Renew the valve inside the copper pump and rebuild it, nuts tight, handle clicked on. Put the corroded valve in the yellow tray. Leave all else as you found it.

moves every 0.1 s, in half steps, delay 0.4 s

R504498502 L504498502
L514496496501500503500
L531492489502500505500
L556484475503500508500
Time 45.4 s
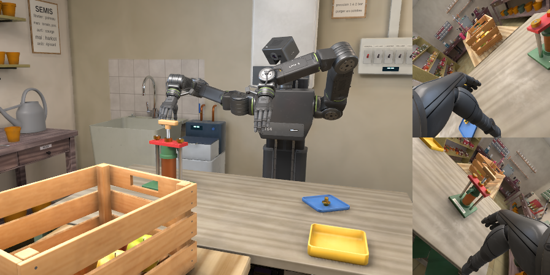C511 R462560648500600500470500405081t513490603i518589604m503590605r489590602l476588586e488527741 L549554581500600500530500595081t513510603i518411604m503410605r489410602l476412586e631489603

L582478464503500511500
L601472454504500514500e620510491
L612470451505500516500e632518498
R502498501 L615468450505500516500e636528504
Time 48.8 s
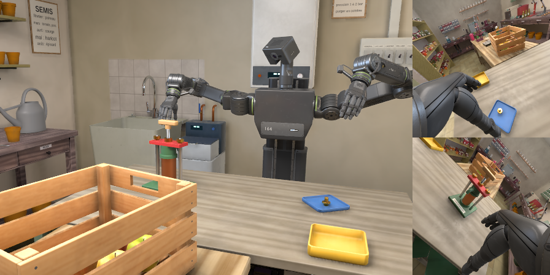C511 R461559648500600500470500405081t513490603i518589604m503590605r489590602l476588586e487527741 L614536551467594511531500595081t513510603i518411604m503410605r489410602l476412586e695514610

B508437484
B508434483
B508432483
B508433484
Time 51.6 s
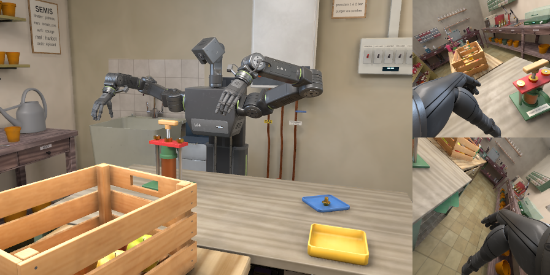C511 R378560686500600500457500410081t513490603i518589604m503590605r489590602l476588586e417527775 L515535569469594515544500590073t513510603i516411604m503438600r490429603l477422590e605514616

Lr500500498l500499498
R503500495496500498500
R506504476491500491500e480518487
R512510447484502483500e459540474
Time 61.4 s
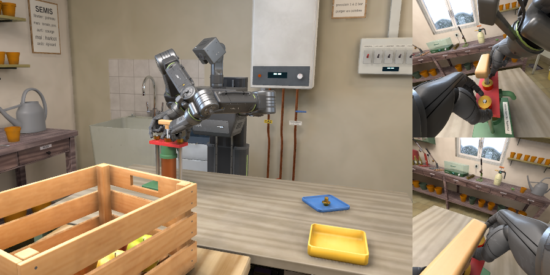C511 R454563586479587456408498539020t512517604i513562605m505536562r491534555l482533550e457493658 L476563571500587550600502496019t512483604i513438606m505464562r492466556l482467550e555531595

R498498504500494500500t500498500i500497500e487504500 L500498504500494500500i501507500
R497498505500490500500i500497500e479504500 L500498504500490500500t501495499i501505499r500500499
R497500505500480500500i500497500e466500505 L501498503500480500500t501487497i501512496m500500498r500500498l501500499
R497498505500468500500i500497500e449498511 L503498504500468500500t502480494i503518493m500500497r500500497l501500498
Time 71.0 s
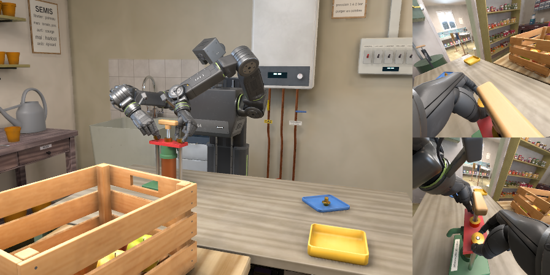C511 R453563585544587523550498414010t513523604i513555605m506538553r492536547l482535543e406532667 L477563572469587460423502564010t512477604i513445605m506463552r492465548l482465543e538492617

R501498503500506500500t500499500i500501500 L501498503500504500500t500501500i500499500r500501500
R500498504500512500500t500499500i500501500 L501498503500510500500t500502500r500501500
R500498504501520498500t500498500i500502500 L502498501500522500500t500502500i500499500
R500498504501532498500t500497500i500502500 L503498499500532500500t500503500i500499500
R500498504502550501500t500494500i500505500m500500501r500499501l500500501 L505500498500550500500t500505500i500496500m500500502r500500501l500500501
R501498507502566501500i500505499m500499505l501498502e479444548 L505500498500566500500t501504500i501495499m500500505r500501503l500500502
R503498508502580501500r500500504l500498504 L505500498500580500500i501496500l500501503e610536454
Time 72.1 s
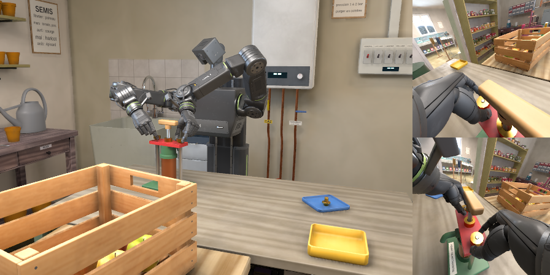C511 R452563585548587510523499403019t513517604i513561606m506538554r492535547l482534543e402527675 L476563572460587471444502583018t511482604i512439605m506463554r492465548l482465544e548492614

R503498508498590499500e533472481 L500500496502590501500l501501502e574564480
R502496505496594500500r500500501 L498500495500592500500
R504496502497594501500l501499501 L497498492499592502500l500500501
R505498503499594502500 L497496492500592504500l500500501
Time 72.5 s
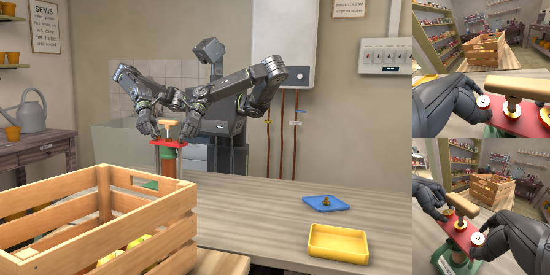C511 R453563586547587486472499404021t513516604i513563606m506537561r492534553l482533547e407506681 L477563572451587495493502600020t512483604i512437605m506463561r492466554l482466548e568503606

R507498504500594500500e592468438 L497496494500590504500
R509500505500594500500e604472435 L496498495501592503500
R509500505500594500500e615476436 L494498499501592503500
R509500505502590501500e625478444 L493498501501590503500
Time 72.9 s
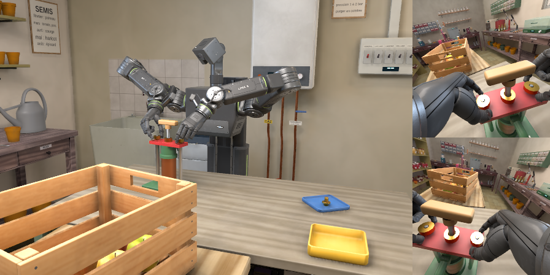C511 R453563586533587463427499432021t513516604i513562606m506536562r492534555l482534549e413501677 L476563572457588521546501589020t512483604i512437605m506464562r492466555l482467550e579513603

R507498504502584501500e622486449 L492498503501584503500
R507498504502570501500e609494460 L494498503501570503500
R507498504500554500500e589500472 L494498506499554502500
R504500505500534500500e559502483 L497498505499534502500e449502498
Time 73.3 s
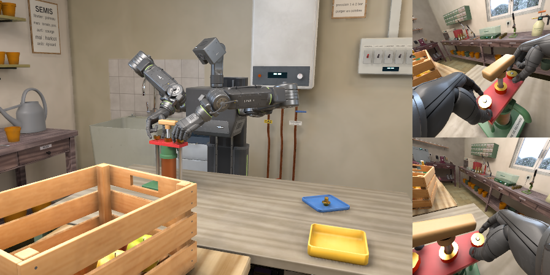C511 R453563586509586451402499481021t513516604i513562606m506536562r492534555l482533550e430496667 L476563571474587541585501553020t512483604i512437605m506464562r492466555l482467550e575527597

hold
R500498504
hold
hold
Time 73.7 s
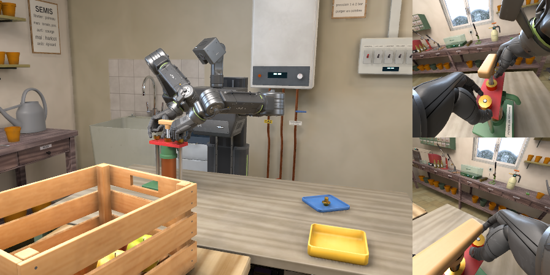C511 R453563586485587452404498527021t513516604i513562606m506536562r492534555l482533550e451493660 L476563571494587550600502508020t512483604i512437605m506464562r492466555l482467550e560533594

Rt500505500i500494500 Lt500496500i500505500
R499500502500498500500
Ri500494500 L498498504500498500500i500505500
R498498504500496500500t499504500i500494500 L498498504500496500500t500500501i500505500
R498498504500494500500t499499500i500494500 L498498504498494499500t500502500i500505500
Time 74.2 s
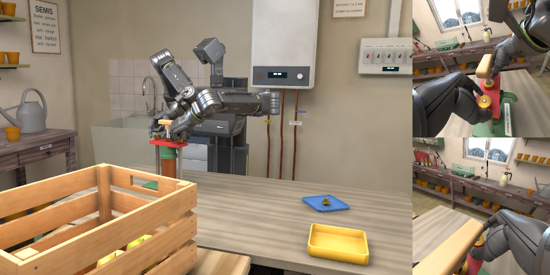C511 R453563586483587453405498532021t513516604i513562606m506536562r492534555l482533550e452493659 L476563571496587550600503504020t512483604i512437605m506464562r492466555l482467550e559532595

R498498504500490500500t500503499i501495498e481504501 L501498503498490499500i500505500
R498500504500482500500t500509498i501491497m500500498r500500498l500500499e464506504 L503498504500480500500t501497499i501502499
R498500504500470500500t501513497i502489496m500500497l500500498 L503500504500468500500t501492499i501506498m500500499r500500499l500500499
R496498503500450500500t501510498i501492498r500500497e438496524 L504498505500450500500m500500497r500500497l500500498
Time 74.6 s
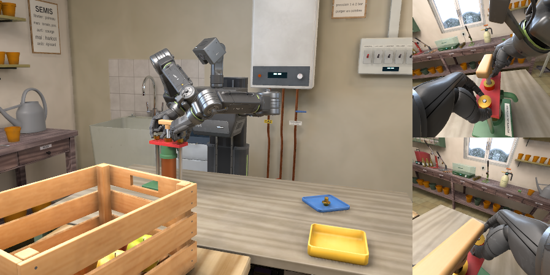C511 R454563586483587453405498531014t513520605i513557606m506536562r492534555l482533550e452493659 L476563571495587550600503505015t512481604i512443605m506464562r492466555l482467550e559532595

R495498504500434500500i501491498m500500497l501500498 L506498506500434500500
R494498503500420500500t500509498m500500497r500500498l501500498e403502546 L506498506500422500500m500500497l501500498
R494498503500414500500t500510498i501489497r500500498e388518549 L503498506500414500500i501506498m500500497r500500498l501500498
R493498501499410497500t500511497i502488496m500500497r500500498l500500498e371542552 L503498508500410500500t501493499i501508498r500500498
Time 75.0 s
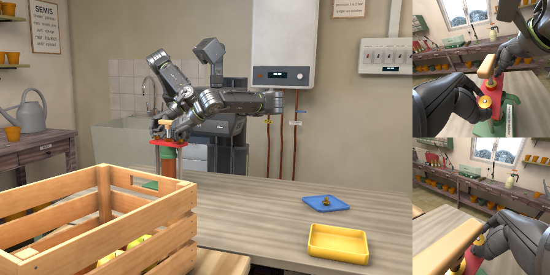C511 R453563586489587452402498518012t513521604i513554605m506536560r492534554l482533548e445493662 L476563571489587549598502519013t513480604i513446605m506464562r492466555l482467550e567530595

R493498501499408497500t500512497i502486496r500500498l500500498 L504498509500408500500t501492498i501509498m500500497r500500498l500500498e515398540
R491498500498408499500m500500497r500500498 L505498512500410500500t501490498i501509498r500500498l500500498e498416533
R494498499500408500500r499500498l500501498 L503498511500410500500t502488497i501510497m500500497r500500498e483442520
R496498500500408500500t500512497m500501498 L502498510500408500500i502512496l500499498
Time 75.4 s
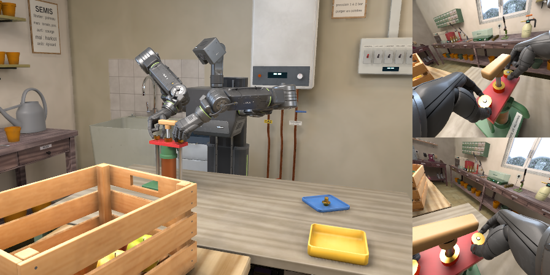C511 R453563586509587452403498477011t514522604i512555605m506536557r492534552l483533546e433493668 L476563571472587540583502556011t512479604i513446605m506464558r492466552l483467548e576525598

R496500498501408498500 L500496509499406502500m500499498r499499498
R495498497499410497500r500501499l500501499 L500496509497406501500
R497498494498410499500 L498496508497406501500l500499499e409466506
R497498494496410498500 L497496510498406499500t503490498r500499499e391458515
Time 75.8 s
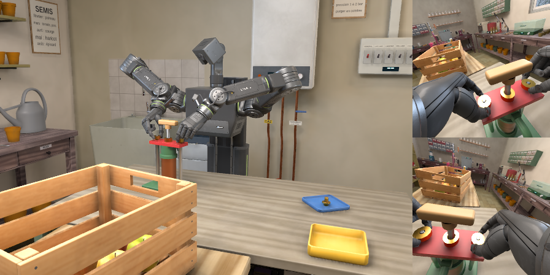C511 R453563586536587467434499425011t514522604i513554605m506536554r492534549l482533544e412501679 L477563572454587517537501593010t511477604i513445605m506464555r492467549l482467545e577509604

R498498495499408497500 L495498509498408499500e376448529
R499498497500412496500 L495498509499410497500e367442545
R501498498500416496500r500501499 L495498509499416497500e368446557
R503498499500430496500 L495496509501430498500e391466549
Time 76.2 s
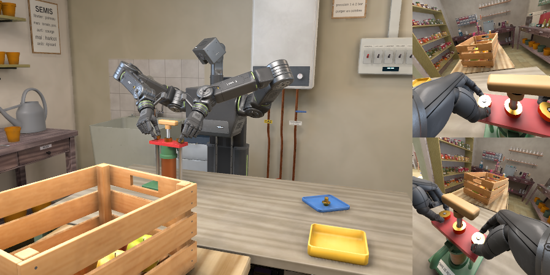C511 R453563586547588491482499402011t513522604i513554606m506537553r492534548l482535543e403514680 L477563572451587490482501598011t511477604i513446605m506463553r491466548l482466544e564502605

R504498500500446496500 L496496507500446500500e417482538
R504498502499468497500 L497498505500468500500t504489497r500499500e449496520
L497498505
hold
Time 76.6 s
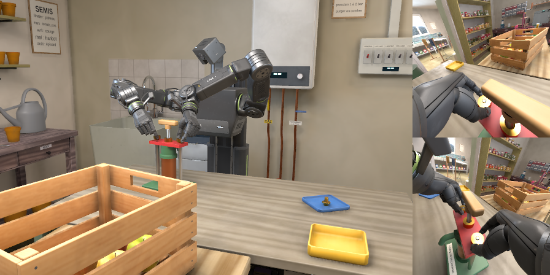C511 R453563585546587515533499406011t514523604i513554606m506537553r492535547l482535543e404529671 L477563572463587467436502577011t511478604i513446605m506463553r492465547l482465543e544493614

hold
Rt499508498i502489497r500501500 Lt503492498i501509497
R500498504502502501500t500503499i501496499r500501500 Lt501497499i500503499
R500498504502506501500t500499500i500501500r500499500 L498498504501504498500t500501500i500499500
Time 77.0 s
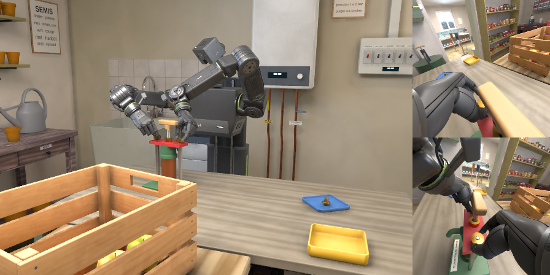C511 R453563585544587523550497413010t514523604i512555606m506537553r492535547l482535543e406532667 L477563572469586460423502564011t512478604i513446605m506463553r492465547l482465543e538492617

R500498504500512500500t500499500i500501500r500499500 L499498502500510500500t500502500
R500498504500520500500t500498500i500501500 L502498501500522500500t500503500i501499500
R500498504500532500500t500497500i500501500 L502498501500532500500t500503500i500499500
R500498504500550500500t500494500i500506499m500500501r500500501l500500501 L504498500500550500500t500504500i500496500m500500501r500501501l500500501
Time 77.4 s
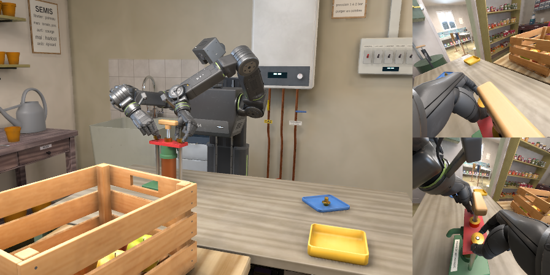C511 R453563585544587523550498413011t514523604i513556606m506537553r492536547l482535543e406531668 L477563572469587460423502564011t512478604i513445605m506463553r492464547l482465543e538492617

R501498507500566500500t499496500i500506499m500499505r500498502l500498502 L505500498500566500500i500495500m500501505r500501504l500501503
R503498508500580500500m500500506r500499505l500499504e491418552 L505500498500580500500t501503501i500495500m500500505r500501503e610536454
R504498509500586500500i500501500r500499504l500499503 L505498496500586500500i500498500m500500505r500501506l501502503e627568440
R504498509500588500500m499500505 L506498494500588500500m499500505l501501503e626582445
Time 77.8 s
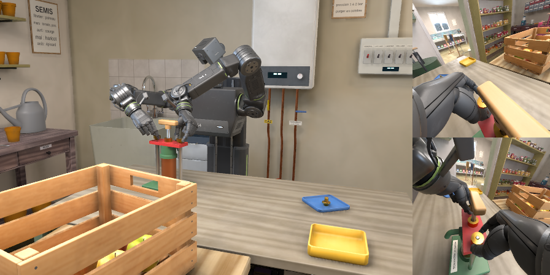C511 R453563585546587519540498408014t514521604i513558606m506537553r492535547l482535543e404530670 L476563572466587464430502572015t512480604i513442605m506463553r492464547l482465543e541492616

R506500510500588500500r500500502l500499504e552390514 L507498490499588502500l501501502
R503500511500588500500e540436496 L505500491501590503500r500500502e595570473
R503498508498590499500m500500502r500500502e534470479 L501498494502590501500m500500501l500500501e574564480
R500496504498594499500r500500502 L498500495502592501500l500500501
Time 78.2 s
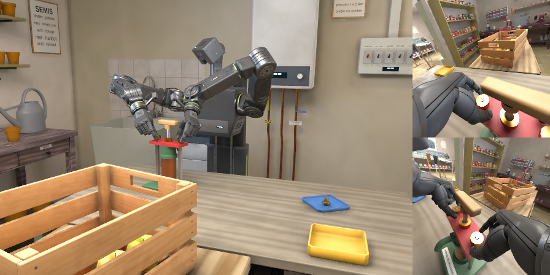C511 R452563586549587497497499400021t513517604i512564605m506537558r492534551l482533546e402518679 L476563573454587482467502594021t512484605i513437605m506463558r492466551l482467546e558496610

R504496502498594499500 L497498492499592502500
R507496504499594502500e574472442 L497496492498592504500l500500501
R509498505499594502500r500500501e594468437 L497496494500590504500
R509498505499594502500e604472435 L496496495501590503500
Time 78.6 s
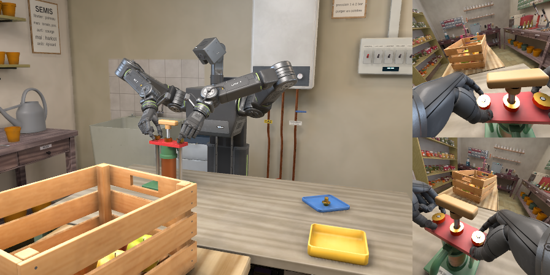C511 R453563587541587474448499415020t513517604i513563605m505536562r492534553l482532550e409503680 L477563572452587509520501598021t512484605i513437605m505464562r492466555l482468549e575508604

R507500504500594500500e612478437 L494498499501592503500
R509500505502590501500e623480443 L493498501501590503500
R507500504502584501500e622486449 L492498503501586503500
R507500504502570501500e607494459 L493498505501570503500
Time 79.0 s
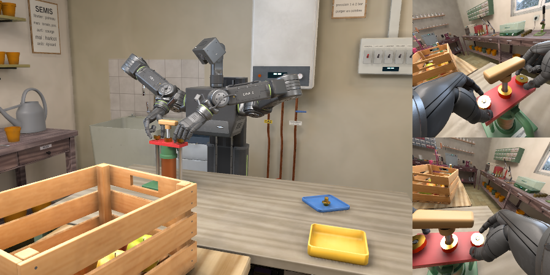C511 R453563586518587454408498461020t513517604i513563605m505536563r492533555l482532550e425497669 L476563571466587535572501569021t512484605i513437605m505464562r492466555l482468550e578523599

R507498504500554500500e589498472 L494498506499554502500
R504498505500534500500e559502483 L497498505499532502500
hold
hold
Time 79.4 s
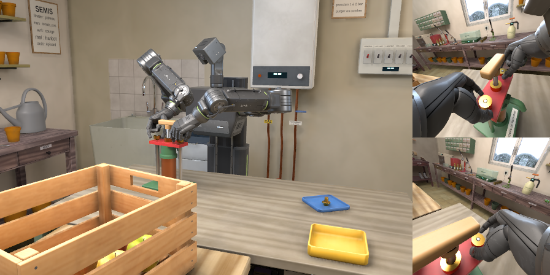C511 R453563586495587450400498506020t513517604i513563605m505536563r492533555l482532550e440494663 L476563571485587547596501529021t512484605i513437605m505464562r492466555l482468550e568531595

hold
hold
hold
hold
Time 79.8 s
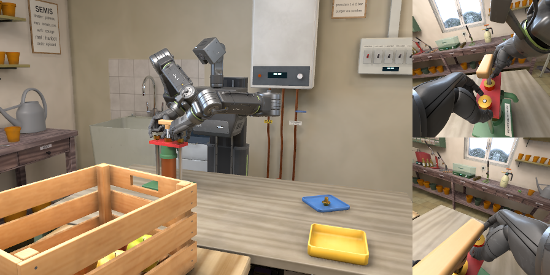C511 R454563586482587453405498532020t513517604i513563605m505536563r492533555l482532550e452493659 L476563571496587550600503504021t512484605i513437605m505464562r492466555l482468550e559533594

R501500503
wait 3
Rt500504500i500495500 Lt500494500i500504500
hold
R498498504500498500500t500504500i500495500 Lt500494500i500504500
R498498504500496500500t500504500i500495500 L498500504500498500500t500499500i500505500
R498498504500494500500i500495500 L498498504500494500500
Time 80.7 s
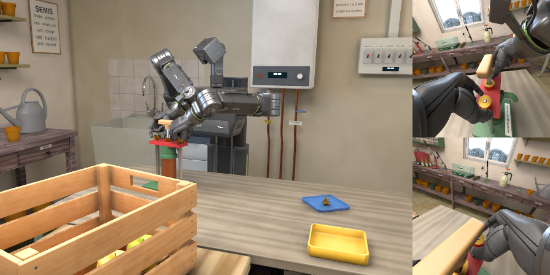C511 R454563586483587453405498531020t513517604i513562605m505536563r492533555l482532550e453493659 L476563571496587550600502505020t512483605i513438605m505464562r492466555l482468550e559533594

R498500504500490500500t500501500i500498500e481504501 L498498504498490499500i500505500e508492502
R498500504500480500500t500506499i501493498m500500499r500500499l501501499e466504505 L500498504498480499500i500505500
R495500504501468498500t501511497i502489496m500500497r500500497l501500498e449504511 L502498505500470500500t500497499i500501500
R495498504500452500500 L504500505500450500500t501492498i501505498
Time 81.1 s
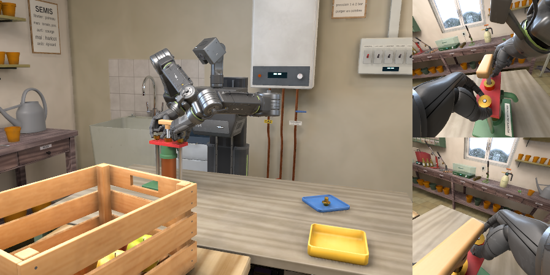C511 R454563586483587453405498530014t513521604i513558606m505536563r492533555l482532550e452493659 L476563571495587550600502505014t513480605i513443605m505464562r492466555l482468550e559533594

R494498503498436499500t500512497i501489497m500500497l501500498 L506500506500434500500t501487497i501509497m500500498r500500498l500500498
R494496503498422499500m500500497r500500498l501500498e406500545 L506498506500420500500t502484496i502512496m500500497l501500498e573454520
R494496503501412498500r500500498e383518549 L505496507500414500500r500500497e559432529
R492498503500410500500t500512497i502488497m500500497r500500498l500500498e369542551 L503498508500410500500i502512496m500500497l501499498e538408536
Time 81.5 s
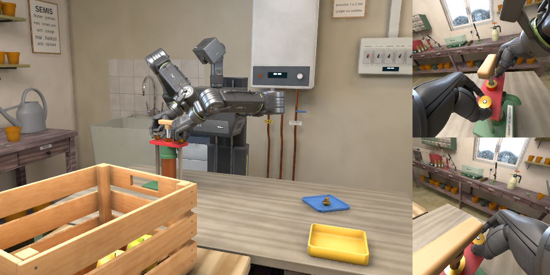C511 R454563586490587452401498517011t513522604i513556605m505537561r492534554l482533549e447493661 L476563571489587549598502518013t512480605i513445606m505464562r492466555l482468550e564531595

R490498502498408499500i502487497r500500498l500500498 L504498509500410500500m500500497r500500498e515400540
R491498500498408499500m500500497r500500498 L503498511500410500500r500500498l500500498e498418533
R492498498500408500500r500500498l500500498 L503498511500410500500t503487497m500500497r500500498l500500498e483444520
R494498499500408500500 L500498509499408502500
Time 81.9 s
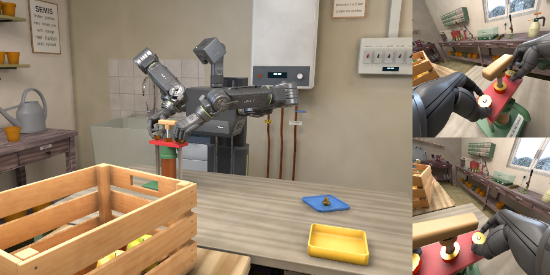C511 R454563586513587453404498471010t513523604i512556605m505537557r492533551l483533547e433493668 L477563571469587538579501561010t512478604i514446605m505463559r492466553l483468548e576524598

R495500497501408498500i502487496m500501498r499501499l500501499 L500496509499406502500t503489497m500500498r500500498l500500498
R496498495499408497500 L498496508497406501500
R497498494498410499500 L495496509497406501500m500499498r500499498l500499499e407464505
R497498494496410498500 L495496509498406499500e391458515
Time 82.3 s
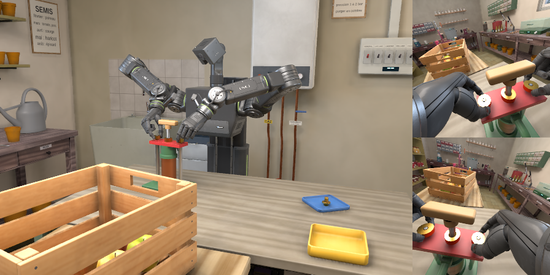C511 R453563586536587467434498425010t513523604i513555605m505537554r492533549l482533544e414500677 L477563572454587517537501593009t512476604i514445605m505463556r492466551l483467545e578510604

R498498495499410497500r500501499l500501499 L495496509498408499500e380458522
R500498496499412497500 L495498509499410497500e372454537
R502498496499416497500 L495498509499416497500t504488497i501513496r499499499l500499499e372452550
R503498499497430496500 L496498507499430497500e388460554
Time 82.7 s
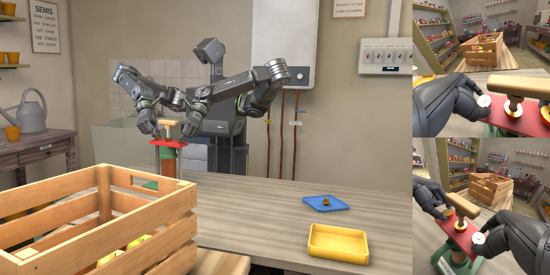C511 R453563586547588491482499402011t513523604i513555605m505538553r491534548l482534544e405509680 L477563572451586490482501598010t511477604i514445605m505463554r492466549l482466544e569504605

R503498499499446497500 L495496504498448499500e412474546
R502498501499468497500 L497496505500468500500
hold
L498498504
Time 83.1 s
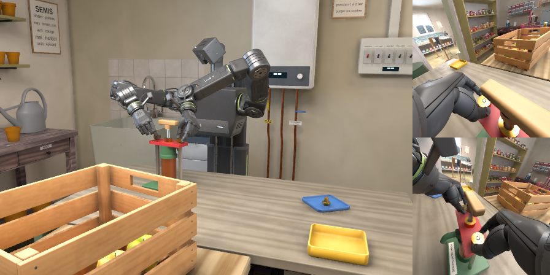C511 R453563585546587515533499406011t514523604i513555605m505538553r492535547l482535543e403527673 L477563572463587467436502577010t512477604i513445605m505462553r492465548l482465543e549496610

hold
hold
Rt500506498i501494498r500501500 Lt502494499i501507499
R501498503499502502500t501500500i500499500r500500499 L499498502t500501500i500501500
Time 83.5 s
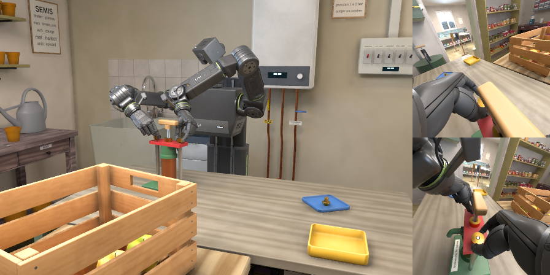C511 R453563585544587523550498414011t514523604i513555605m505538553r492535547l482535543e406532667 L477563572469587460423502564010t512477604i513445605m505462553r491465547l482465543e538492617

R501498503499506502500t500499500i500501500r500499500 L499498502500504500500i500499500
R501498503500510500500t500498500i500501500r500499500 L499498502500510500500t500502500i500499500
R500498504500520500500t500498500i500502500 L502498501500522500500t500502500i500498500
R500498504500532500500t500497500i500502500 L503498499500534500500t500503500i500498500e532494494
R499498506500550500500t499496500i500505500m500499504r500500503l500500502 L505500498500550500500t501505500i501496499m500501503r500501502l500501501
R501498507502566501500t499496500m500499506r500499503l500499502 L505500498500566500500i500496500m500501506r500501505l500502505e579508474
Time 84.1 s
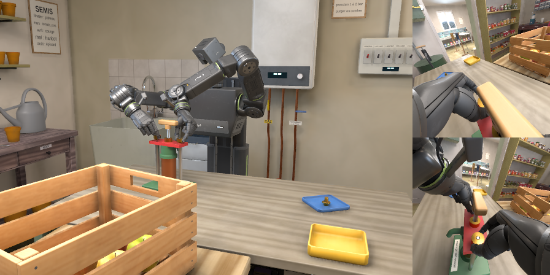C511 R453563585544587522549498413013t514522604i512557605m505538553r492534547l482535543e406531668 L476563572469587461424502564013t511478604i512443605m505462553r491465547l482465543e538492616

R503498508500580500500m500499507r500500506l500498505 L505500498500578500500i500497500m500501507l500501504e611538452
R505498507500586500500m500500505l500499503e514386541 L506498497500586500500m500500505e629570439
R506498510500588500500m500500504r500500503e543368530 L507498495500588500500m500500504r500500502l500500501e626580445
R505498512500588500500r500500502l501500501e552386514 L506498492499588502500r500500502l500500501
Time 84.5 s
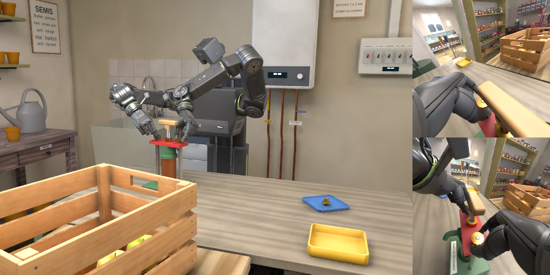C511 R453563585547587515533498406017t514519604i512560605m505537553r492534548l482535543e403529672 L476563572463587467436502577016t511481604i512441605m505463553r491465548l482465543e543491616

R503498511500588500500r500500502l500500501e542434497 L504500493499590502500e593570474
R503498508498590499500e535468480 L500500496502592501500r500500502l501500501e574564480
R500496504498594499500l500500501 L498500495502592501500l501500501
R504496502498594499500l501500502 L497498492501592503500
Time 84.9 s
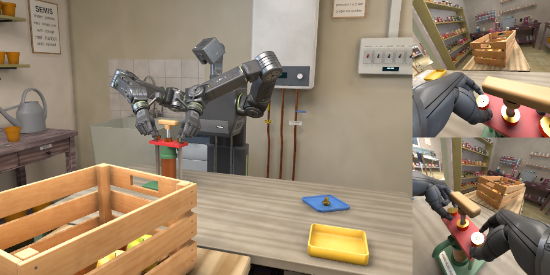C511 R453563586548587488478499402021t513516604i512563605m505536561r492534554l482533547e406507681 L476563572452587492486502599020t512483604i512438605m505464561r491466553l482467547e568502606

R507498504499594502500e576472441 L497496492498590504500l500500501
R509498505499594502500e594468437 L497496492498590504500
R509498505499594502500e604472435 L496496495501592503500
R509500505500594500500e612478437 L495498497501592503500
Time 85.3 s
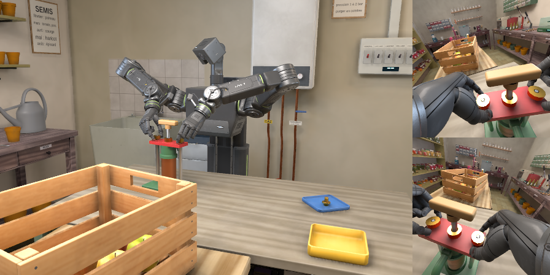C511 R453563587538587468437499422021t513516604i512563605m505536562r492534555l482533548e411502679 L476563572454587516533500594020t512484604i512437605m505464562r491466555l482467548e577510604

R509500505502590501500e623480443 L493498501501590503500
R507500504502584501500e622488449 L492498503501584503500
R507498504502570501500e607494459 L493498505501570503500
R505498503500554500500e589498472 L494498506501554503500
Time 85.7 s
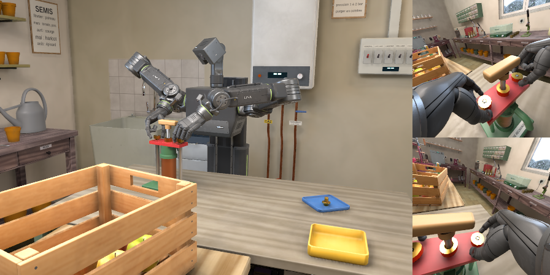C511 R453563586515587452405498467021t513516604i512563605m505536562r492534555l482533550e425497669 L477563571468587537577501564020t512484604i512437605m505464562r491466555l482467549e578523599

R503500504500534500500 L496498507499534502500
hold
hold
R501498503
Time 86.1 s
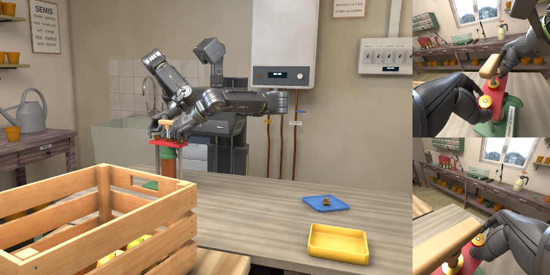C511 R453563586488587452402498521021t513516604i512563605m505536562r492534555l482533550e449493660 L476563571491586549599502515020t512484604i512437605m505464562r491466555l482467549e562533595

R501498503
hold
hold
Rt500505500i500495500 L499498502t500496500i500505500l500501501
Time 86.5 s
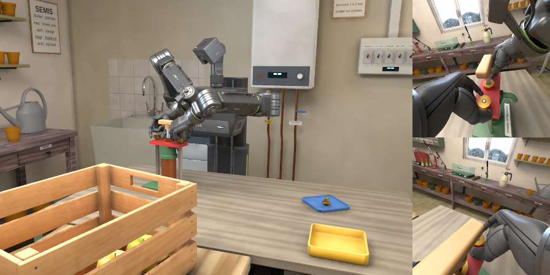C511 R453563586482587453405498532021t513516604i512563605m505536562r492534555l482533550e452493659 L476563572496587550600503504020t512484604i512437605m505464562r491466555l482467549e559533594

hold
R498500504500498500500i500495500 L499498502498498499500t500496500i500505500
R498500504500496500500t500504500i500495500 Lt500499500i500505500
R498498504500494500500t500499500i500495500 L500498504500494500500t500501500i500505500l501500500
R498498504501490498500t500502500i501498500e483502502 L500498504500490500500i500505500e509492500
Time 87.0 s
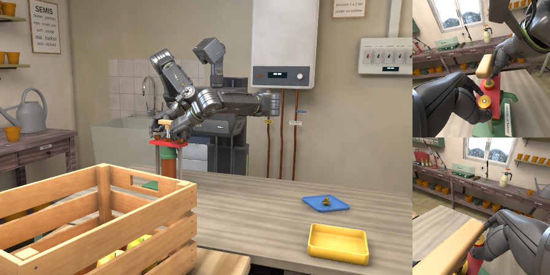C511 R454563586483587453405498531018t513518604i512561605m505536562r492534555l482533550e452493659 L476563571496587550600502504018t512482604i512439605m505464562r491466555l482467550e559533594

R498498504501482498500t500507498i501493498m500500499r500500499l500500499e468504506 L501498503500480500500t500497500i500503499
R498500504500470500500t501513497i502489497m500500497r500500497l500500498e451504512 L503498504500468500500t501492499i501507498m500500499r500500499l500499499
R495498504498450499500t501514496i502488496 L504498505500450500500t501493499i501505498m500500497r500500497l500500498
R494498503498434499500t501514496i502487496m500500497l500500498 L506498506500434500500t501493499i501506499
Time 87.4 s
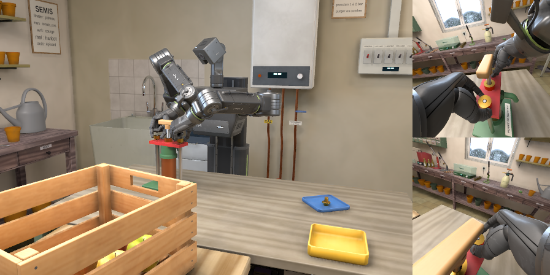C511 R454563586484587453404498529015t513520605i512557606m505536562r492534555l482533550e452493659 L476563571495587550600502506015t512481604i512444606m505464562r491466555l482468550e560533594

R494498503500420500500m500500497r500500498l501500498e408498546 L506498506500422500500i501507499m500500497l501500498e573454520
R494498503500414500500r500500498e391516549 L505498507500414500500t501493499i501508498m500500497r500500498l501500498
R492498503500410500500m500500497r500500498l500500498e374540551 L505498507500410500500t501493498r500500498
R492496503498410499500 L504498509500408500500t501491498i501509497m500500497r500500498l500500498e516402538
